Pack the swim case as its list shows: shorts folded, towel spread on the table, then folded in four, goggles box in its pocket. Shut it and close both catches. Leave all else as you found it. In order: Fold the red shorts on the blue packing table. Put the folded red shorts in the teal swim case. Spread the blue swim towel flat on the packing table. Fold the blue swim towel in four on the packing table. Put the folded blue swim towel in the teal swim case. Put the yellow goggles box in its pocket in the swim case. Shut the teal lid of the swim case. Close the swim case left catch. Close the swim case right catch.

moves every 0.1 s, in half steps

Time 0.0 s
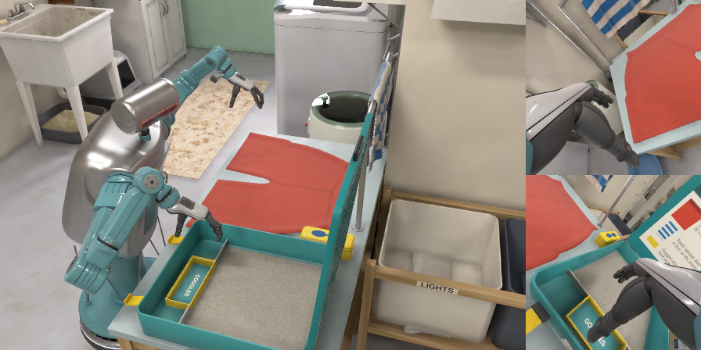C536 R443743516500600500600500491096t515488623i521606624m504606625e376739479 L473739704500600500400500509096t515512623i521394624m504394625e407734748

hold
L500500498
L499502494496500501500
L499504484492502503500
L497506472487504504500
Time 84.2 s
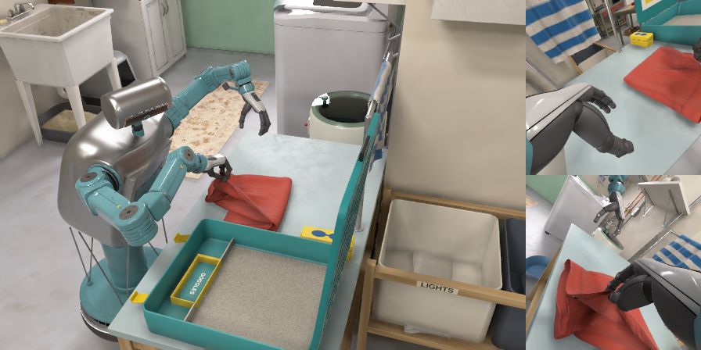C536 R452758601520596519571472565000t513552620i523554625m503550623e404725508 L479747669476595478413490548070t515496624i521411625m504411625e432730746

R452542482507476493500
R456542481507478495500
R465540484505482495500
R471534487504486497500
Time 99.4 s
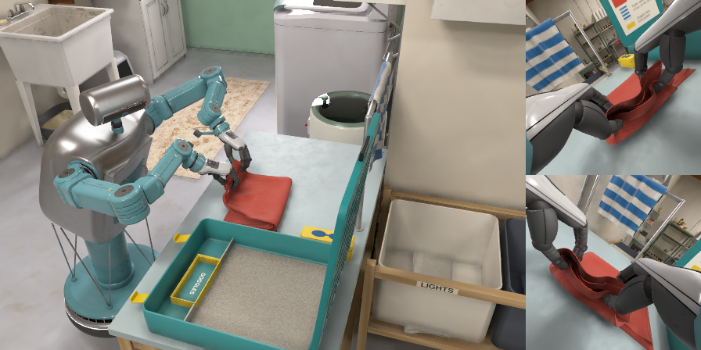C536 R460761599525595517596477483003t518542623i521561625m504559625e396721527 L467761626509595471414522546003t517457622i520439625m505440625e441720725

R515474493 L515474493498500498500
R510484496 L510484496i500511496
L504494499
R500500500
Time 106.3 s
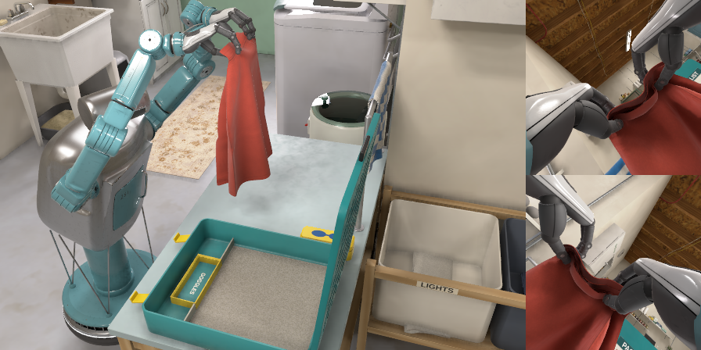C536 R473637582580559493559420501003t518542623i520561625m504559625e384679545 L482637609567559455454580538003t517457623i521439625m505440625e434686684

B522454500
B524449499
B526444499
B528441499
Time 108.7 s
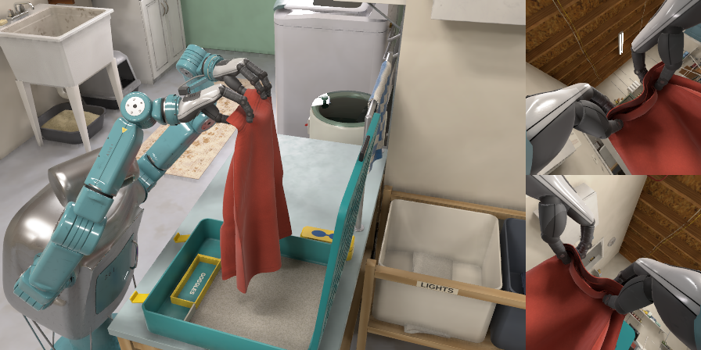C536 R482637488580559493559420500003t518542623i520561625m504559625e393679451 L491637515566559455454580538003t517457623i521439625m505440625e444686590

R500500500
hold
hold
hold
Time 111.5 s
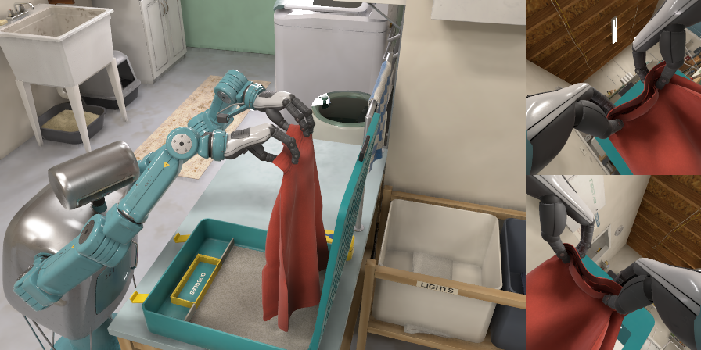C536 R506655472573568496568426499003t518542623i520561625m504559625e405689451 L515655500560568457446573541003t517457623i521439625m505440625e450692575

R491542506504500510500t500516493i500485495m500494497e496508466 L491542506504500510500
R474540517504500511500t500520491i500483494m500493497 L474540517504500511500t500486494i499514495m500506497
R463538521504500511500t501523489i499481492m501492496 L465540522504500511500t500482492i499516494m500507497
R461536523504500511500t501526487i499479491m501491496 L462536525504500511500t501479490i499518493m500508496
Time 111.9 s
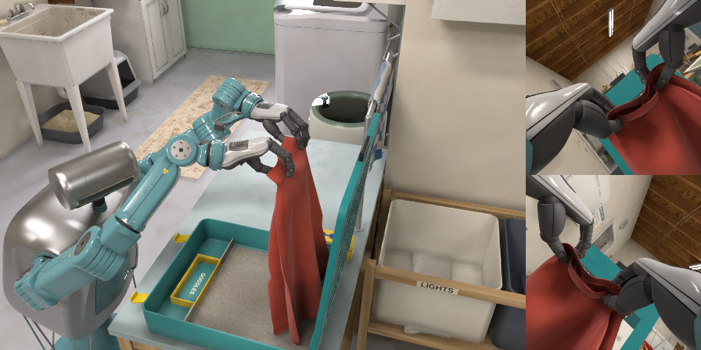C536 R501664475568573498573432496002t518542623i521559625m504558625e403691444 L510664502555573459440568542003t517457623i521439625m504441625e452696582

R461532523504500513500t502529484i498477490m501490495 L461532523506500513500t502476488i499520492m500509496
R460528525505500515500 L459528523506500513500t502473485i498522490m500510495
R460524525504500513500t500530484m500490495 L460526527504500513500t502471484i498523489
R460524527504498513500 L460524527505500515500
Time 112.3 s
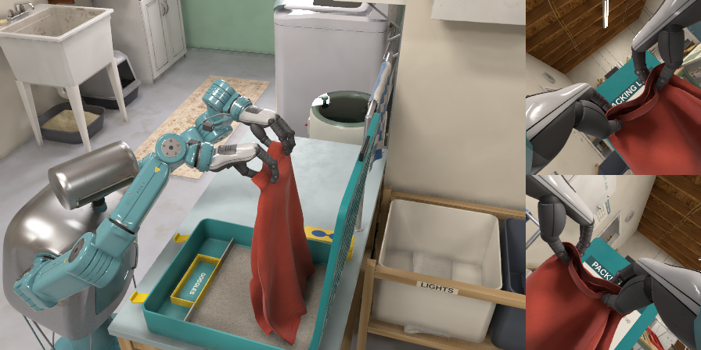C536 R493671480561579500579439494001t520542623i525558625m504556624e402691440 L502671508548579462435561545002t515457622i516439625m503442624e453698589

R460524525504498513500 L460524525505500515500
R459524523504500513500t500531483m501490495e489490494 L459524523506500513500i503524490e495498527
R462524525504500513500 L464526525506500513500e495500527
R463524523504500513500 L465524522504500513500e496502523
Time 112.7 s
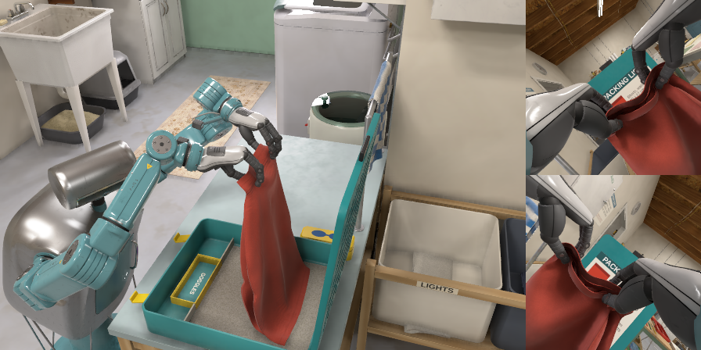C536 R484676485554584503584447493000t520541623i525558625m505556624e400690438 L493677513540585465429553547002t517457623i519440625m503442624e452698595

R467528518505500515500 L467526520504500513500m501509496
R469526518505500515500 L467526518504500513500
R469524518504500513500i495478490 L469524518504500513500
R471524517504500511500 L471524517506500513500
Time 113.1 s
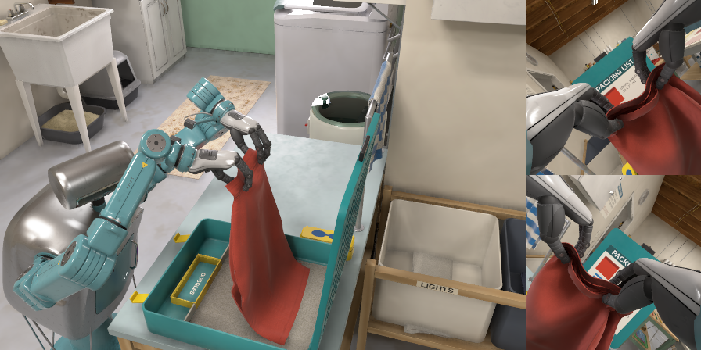C536 R477682489545589506589456491000t519541623i524558625m505556624e399690437 L486682517532589467424545548002t517457623i520440625m504442624e452699599

R474526515504500511500 L474526515506500511500m501509496
R474524515504500511500 L474524513504500511500t502473486i500522491m501508496
R476522514504500511500i497477489 L476522512504502511500t502474487i500521491
R478520512504500510500 L478520512504502510500t501479490i501517493m500506497
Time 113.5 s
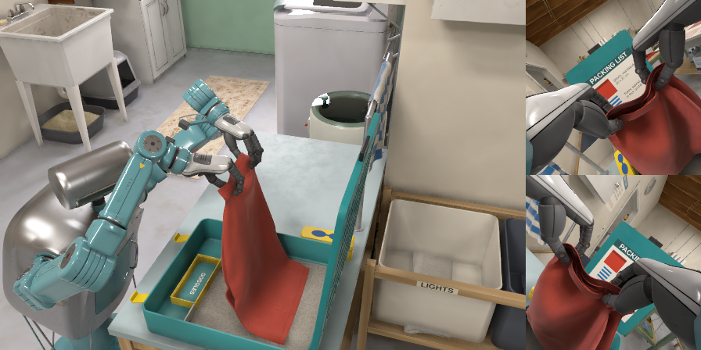C536 R471688493538592508592463490000t518541623i522558625m505555624e399691436 L480688520524592470421537549002t516458623i518440625m504442624e452700602

R481518509504500510500t501529485i497479490m500492496 L482520511504500510500t501486495i503513496m500504499
R483516507501500508500t500522490i498484493m499494497 L483518509503500508500t500488495i502512496m500503499
R485514507501500508500t498515495i497489496m499496499 L485514507503500508500
R491508506t498516494 L491508506t499486495
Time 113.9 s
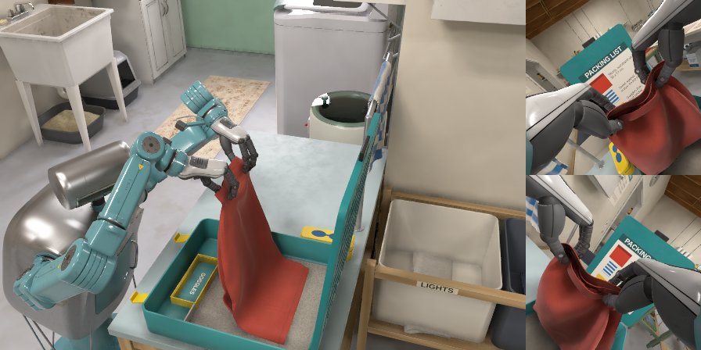C536 R467692494532594510594469489001t517541623i523558625m504556624e399691436 L476692522519594472419531550003t518459623i521441625m504442625e452701603

R496502503t500514495
R498500500t500515494
hold
hold
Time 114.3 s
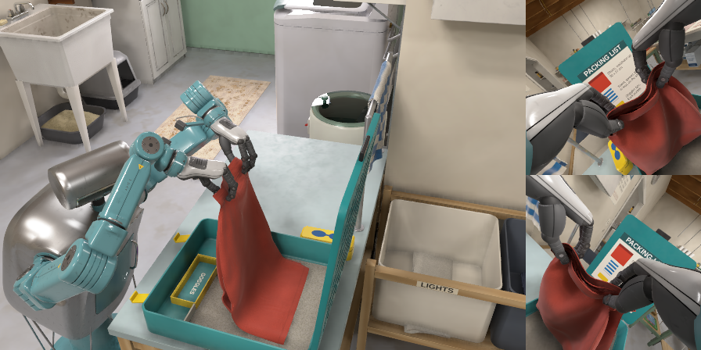C536 R467692495532594510595469489001t517541624i522558626m504556625e400691436 L476692522518594472419530550003t518459624i521440625m504442625e452702604

hold
hold
R500498500
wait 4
R498500500 L498502500
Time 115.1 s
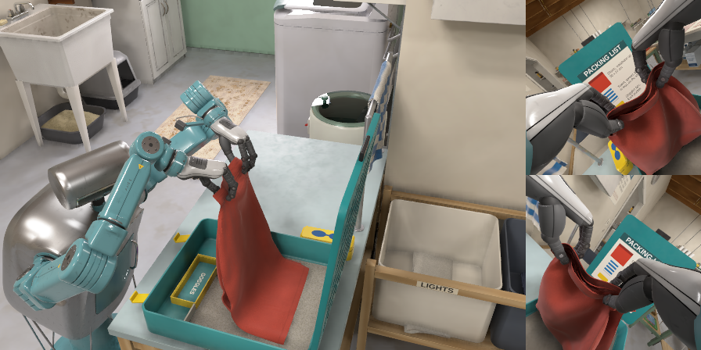C536 R467692495532594510595469489001t517541624i522558626m504556625e400691436 L476692522518594472419530550003t518459624i521440625m504442625e452702604

R494512501500500502500 L496512499500500502500
R492524499503500504500 L492524499501500504500
R490534500503500506500e497510484 L490534500501500506500e500508514
R490538500503500508500e500510486 L490540500503500508500
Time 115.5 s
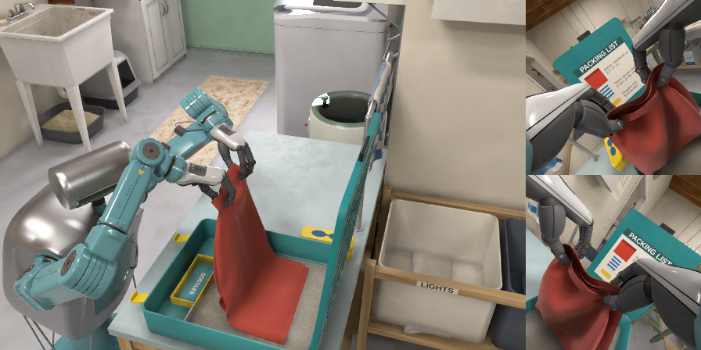C536 R465698495529595512595472488001t517541624i522558625m504556625e400693434 L474698522515595473418527550003t518459624i521440625m504442625e452703605

R490542500501500508500t501517493i498487495m501495498e504514487 L490542500503500508500
R493546497504500510500t500515494i498488496e505518485 L491546497504500510500
R495550497504498510500 L495550497504500510500
R495552497504498511500 L497552496504500510500
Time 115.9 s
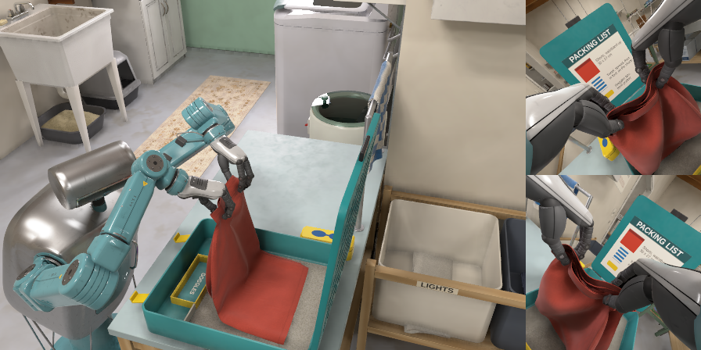C536 R463708494523596514597479488001t517541624i521558626m504556625e400696430 L472708522509597476417521551003t517459624i521441625m504442625e453706607

R499556496504500511500 L499556496504500511500
R501556494504500511500 L501558496504500511500
R503556493504500510500 L503558493504500511500
R507558493504500511500 L507558491502500512500
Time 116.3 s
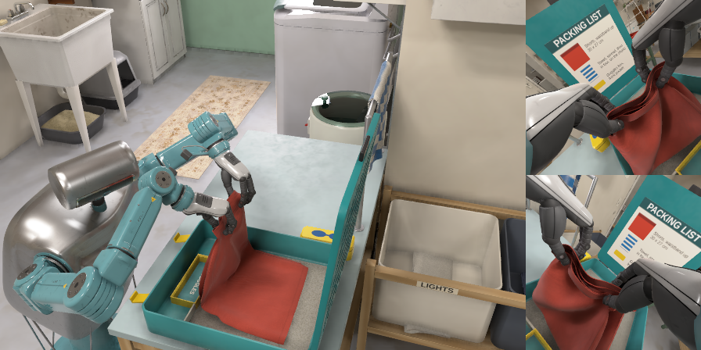C536 R463720493515597517598487488001t517541624i521558626m504556625e402703427 L473720521501598478415512551003t517459624i521441625m504442625e455712608

R516560489504500511500e510530488 L516560489504500511500
R524562488502500512500e510530490 L525560490504500510500
R532560486504500510500e513532496 L532560486504500510500
R540560485504500511500e515538495 L540560485504500511500
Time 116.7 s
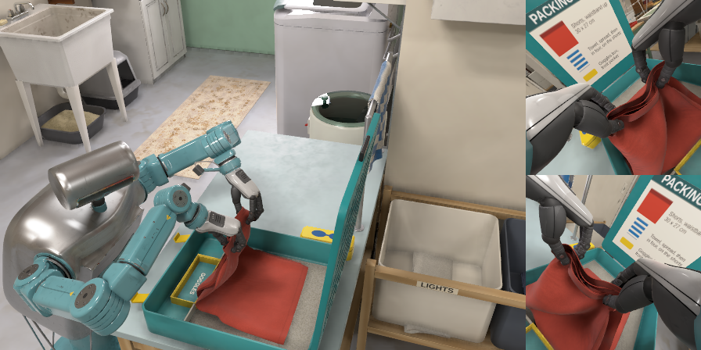C536 R469733491507598520599495488001t517541624i521558626m504556625e405710425 L478733518493598481414504552003t517459624i521441625m504442625e458718607

R544556482504500511500e516536499 L544556482504500510500
R544556482504500510500e517532503 L544556482504500510500
R546556484504500510500 L546556484504500511500
R544552484504500510500 L544552484504500511500
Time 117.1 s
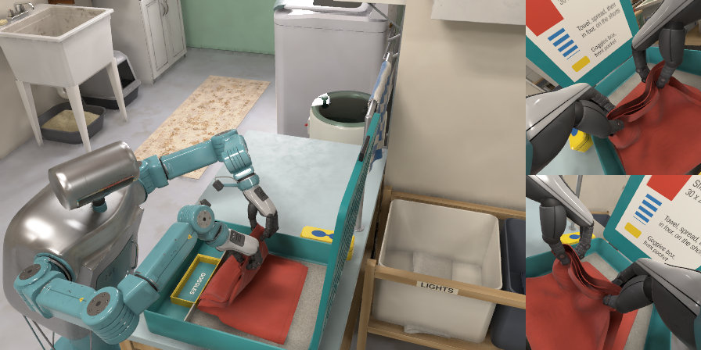C536 R478745487499598522599504488001t517541624i521558626m504556624e408717425 L487745515485598484415495552003t517459624i521441625m504442625e461724603

R542546485504500510500 L540548485502500510500
R542546483504500511500 L542546485502500510500
R544546484504500511500 L544546484504500510500e508512474
R544542484504500510500 L544542484504500510500
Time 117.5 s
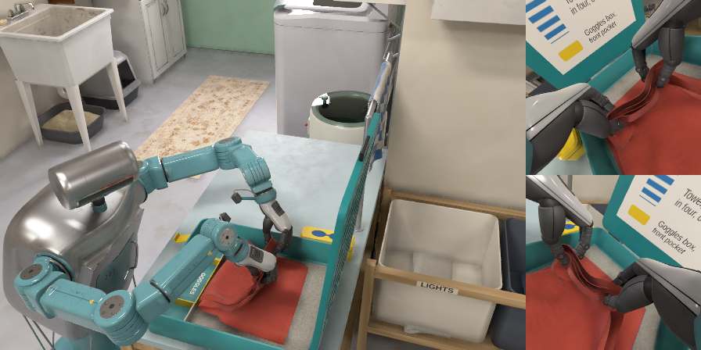C536 R487754484491596525598513488001t517540624i521558626m504555624e412723428 L496755511478596486415488552003t517459624i521441625m504442625e463728598

R540538487504500510500 L542536485504500510500t500484493i500513496m500505498
R540538485504500510500 L540536485504500510500t500485494i500512496m500504498
R540534485503500508500 L540534485503500508500
R540530487503500508500 L538530487503500508500
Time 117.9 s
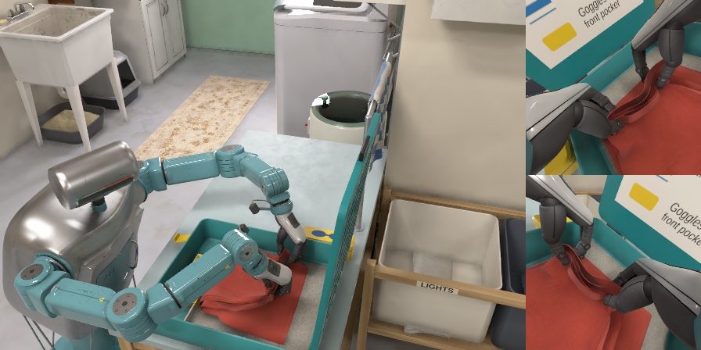C536 R495762481484595528597520489001t517540624i521558626m504555624e416728434 L504762508471595489416480551003t517459624i522441625m504442624e464731590

R537526490501500508500 L537526490503498508500
R535524490501500506500 L533526490501498506500
R531520489501500504500 L529522489501500506500
R525516492501502504500 L525516490
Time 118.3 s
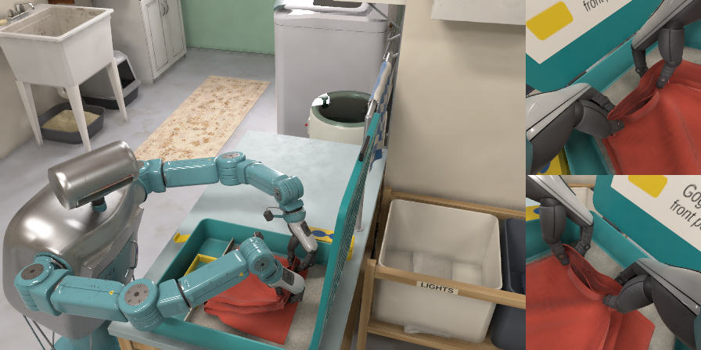C536 R502767479479594529596525489002t517540624i521558626m504556624e420730442 L511767506466593490417475551003t517459624i522441625m504443624e465733582

R515508495 L515508493500500502500
R506502499500500500500 L506504499
hold
L500500500
hold
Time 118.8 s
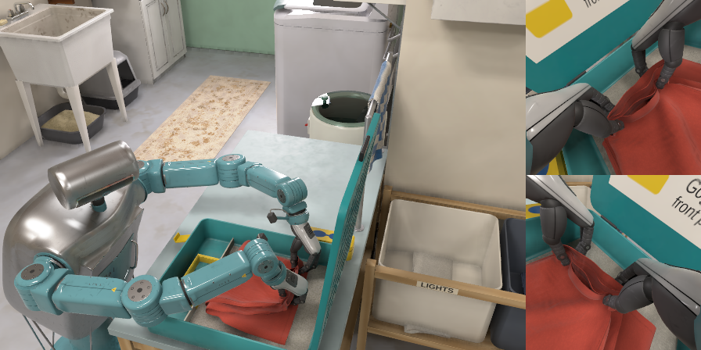C536 R503767479479593529596525489002t517540624i521558626m504556624e422730446 L512768506465593490418475551003t517459624i522441625m504443624e465733579

Rt500515495i500489496m500496499 Lt500486494i499511496
R502500498t500505498i500496498m500503500 L502500500t499495497i499503498m501498500
R504502497t499489500i500509500m500513501 L504500499t498511500i499491500m500488501
R504502499t498479500i500516499m500518500 L504502497t498521501i500484500m500484501
R504502499t498477500i500517500m500517500 L504502497t498523501i500483501m500484501
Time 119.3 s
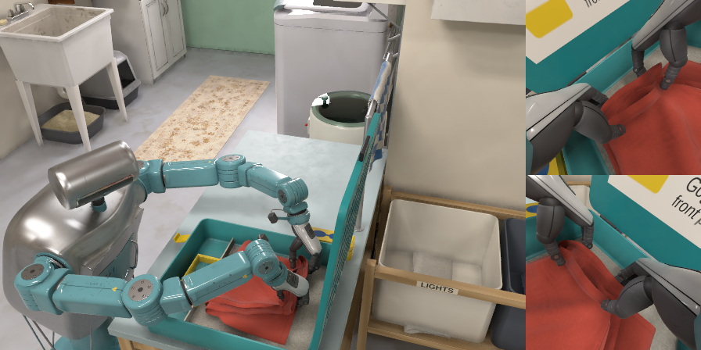C536 R504768478479593529596525489026t515528624i521568625m504569625e422730446 L513768506465593490418475551027t516472624i521431625m504430625e465733579

R504500499t499484500m500510500 L504502499i500489500m500491500
R504500499t500494500i500504500m500504500 L504500499t500506500i500496500
R504500499 L504500499
R504502499 L504500499i500501500
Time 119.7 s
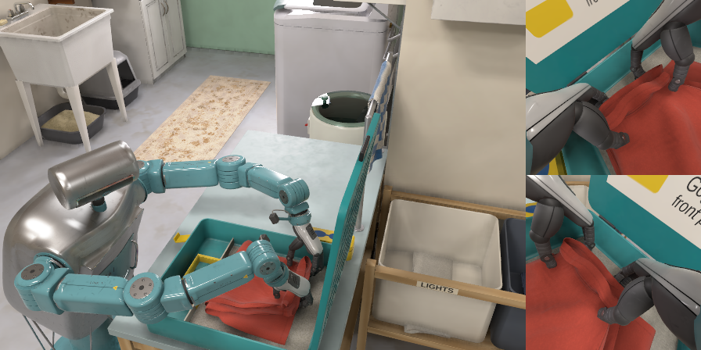C536 R505768478479593529596525489043t515518624i521576625m504576625e422730448 L514768505465593490418475551043t515482625i521424625m504424625e465733578

R504502499 L504502499
R504502497 L504502497
R504502497 L504502497
R504502499 L504502497
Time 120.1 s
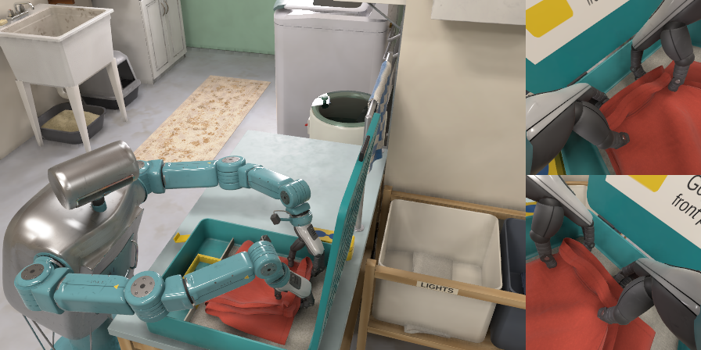C536 R505768478479593529596525489043t515518624i521576625m504576625e422730449 L514768505465593490418475551043t515482625i521425625m504424625e465733577

L504502499
R504500499 L504500499
R506498497 L504498499500500498500
R506494497500500498500 L506494497499500496500
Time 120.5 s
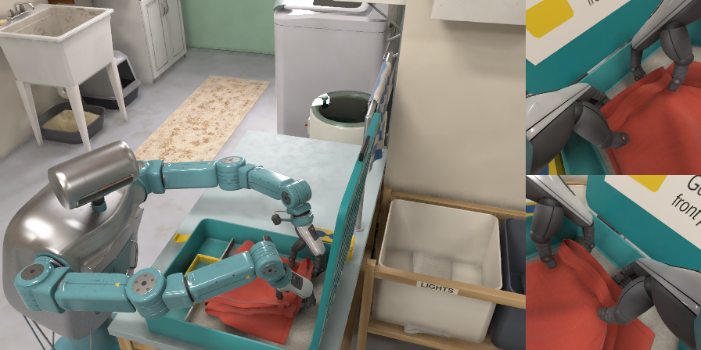C536 R506768477479593529596525489043t515518624i521576625m504576625e423730451 L515768505466594490417476551043t515482625i521425625m504424625e465733576

R506488499499500494500 L508488499499500494500
R506478499497500492500 L506478497499500494500
R504466499497500492500 L504466499499500492500
R502458498497500492500 L502458500498500490500
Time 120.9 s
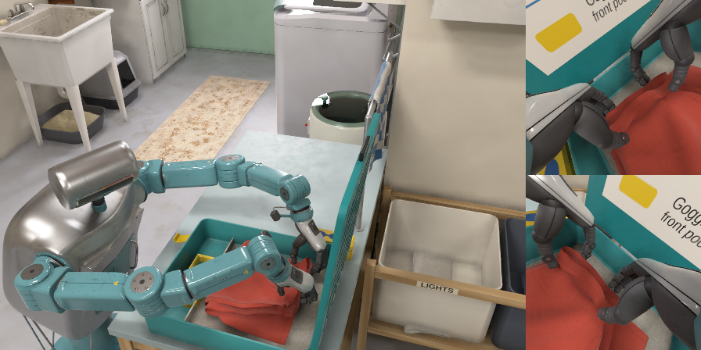C536 R508763477484595527597520489043t515518624i521576625m504576625e422728450 L517763504471595489416480551043t515482625i521425625m504424625e465731576

R497452496496502490500 L500452502496500489500
R493448497496500487500e486472464 L497448507496500489500e496474523
R485442495495500483500 L490440514495500485500
R476436490495500483500 L486436523495500483500
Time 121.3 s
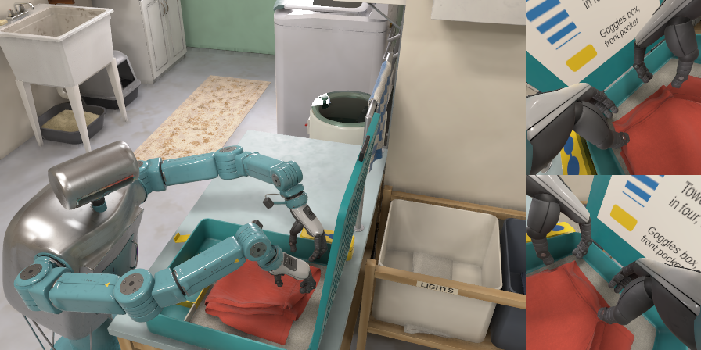C536 R506751476494597524599509487043t515518624i521576625m504576625e420722443 L516751506481597486415491551043t515482625i521425625m504424625e464726581

R469436487495500483500 L483438529493500483500
R463442486495500483500 L481442534493500483500
R455450485493500483500 L474450539493500483500
R447456487493500483500 L467454544493500483500
